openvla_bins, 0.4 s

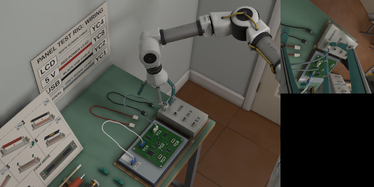R 104 46 1710, 25 68 69, 80 27 -54, 98, tips 0 -132 181, 17 5 202, -17 4 202. Base. Camera 1437, 0 -63 -78

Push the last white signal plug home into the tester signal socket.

129 128 130 116 120 133 121 128 128 128 128 128 128 128 128 128 128 128 128
